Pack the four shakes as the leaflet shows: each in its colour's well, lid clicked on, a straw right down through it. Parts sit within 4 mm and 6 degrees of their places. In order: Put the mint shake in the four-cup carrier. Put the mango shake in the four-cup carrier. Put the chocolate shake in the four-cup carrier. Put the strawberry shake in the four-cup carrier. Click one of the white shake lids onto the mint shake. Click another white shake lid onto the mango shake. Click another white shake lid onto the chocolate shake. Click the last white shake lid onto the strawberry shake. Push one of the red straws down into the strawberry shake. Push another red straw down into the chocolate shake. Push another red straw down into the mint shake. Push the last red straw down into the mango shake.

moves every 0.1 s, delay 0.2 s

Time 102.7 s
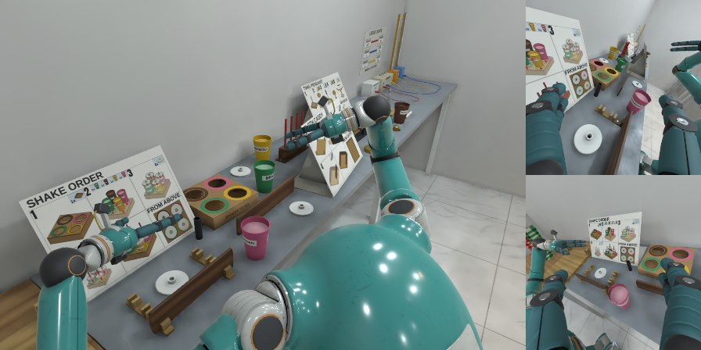C529 R516592469407537497507527596126t500425646i512574647m488574647e598625514 L432619417532525592592468477126t500575645i512426647m488426647e432655312

hold
R500498500 L500497500
R501492499e507490498 L500491499e498497504
R501484498e512480496 L501484499e498492505
R501477499501500501500e512474495 L501478499501500501500e498486505
R501474499e509474495 L501474499e497482505
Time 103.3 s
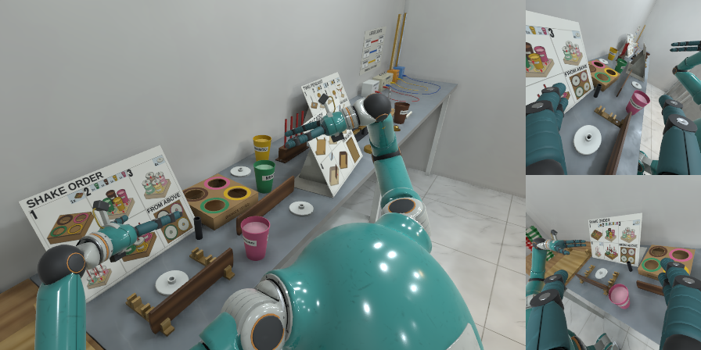C529 R517588469407537497507526596126t500425646i512574647m488574647e600621513 L432615417532525592592468477126t500575645i512426647m488426647e432654313

R501476499e507475495 L500476499e498481504
R501477499e507476495 L500477500e499480502
R501478499e508477494 L500478500500500500500e500480501
R501478499501500500500e509477494 L501478499e501479500
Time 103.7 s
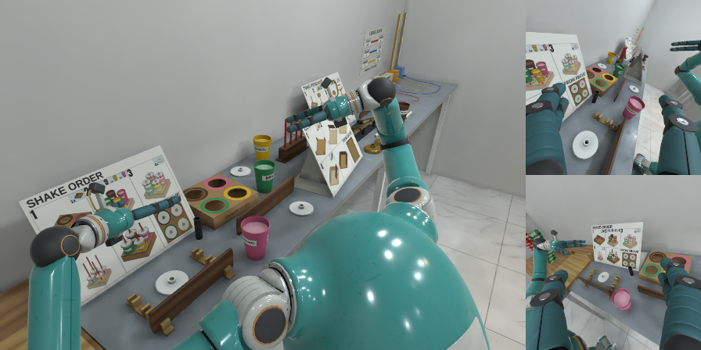C529 R517577468407537497507526596126t500425646i512574647m488574647e604610511 L432605417532524592592469476126t500575645i512426647m488426647e431646315

R500479499e509478493 L501479499501500500500e502480499
R500478500e509478492 L500478500e502479499
R500478500e510478491 L500478500e502478500
R500479500e512478490 L500479500e502477499
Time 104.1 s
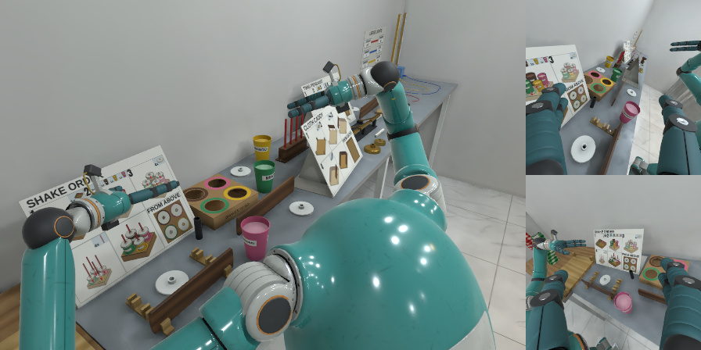C529 R517568468407537497507525597126t500425646i512574647m488574647e607599508 L432595416532523592592469476126t500575645i512426647m488426647e431636315

R500482501e512481489 L500482501499500500500e502478499
R498489503499500500500e513486488 L499489502e504481498
R497496505498500499500e512492490 L498496503498500499500e504488499
R497503505 L498503503
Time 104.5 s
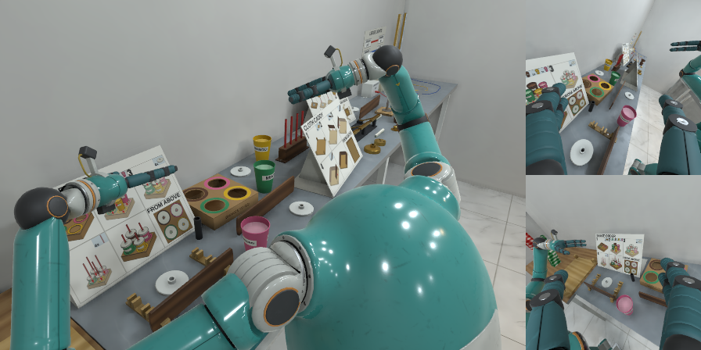C529 R517560468407537497507525597126t500425646i512574647m488574647e613591503 L432587417532524592592469476126t500575645i512426647m488426647e432627314

hold
hold
hold
hold
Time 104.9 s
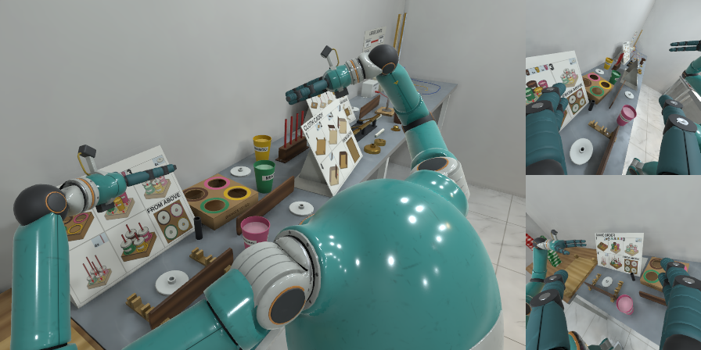C529 R516561470407538496507527596126t500425646i512574647m488574647e614592502 L431588418532525591592468477126t500575645i512426647m488426647e433626314

hold
B500498500
B501496500
L501499500 B502494501
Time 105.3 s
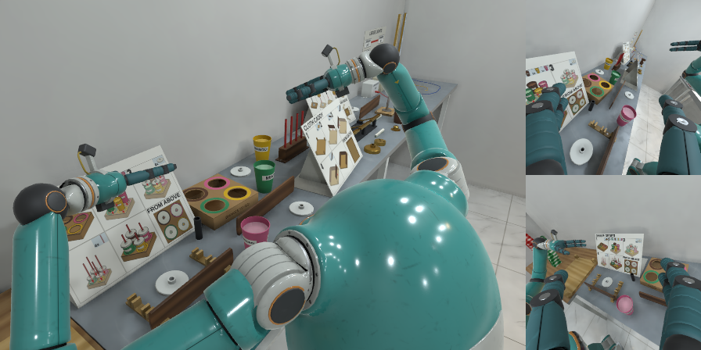C529 R516561470407538496507527596126t500425646i512574647m488574647e614591502 L432588417532525591592468477126t500575645i512426647m488426647e433626315

B502492501
B502490501
B503488501
B504485501
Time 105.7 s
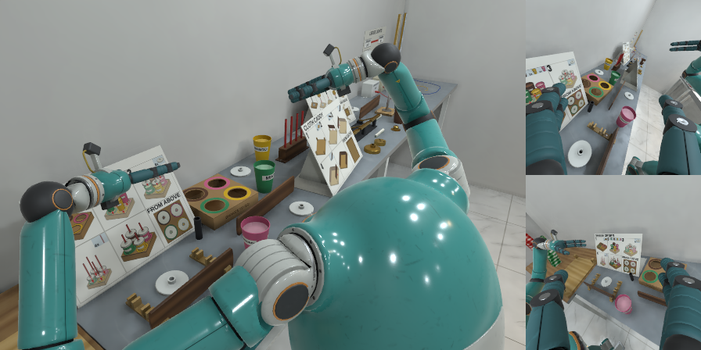C529 R518561472407538496507527596126t500425646i512574647m488574647e616591505 L434588420532525591592468477126t500575645i512426647m488426647e435626317

B504483501
B505482501
B505480501
B506478502
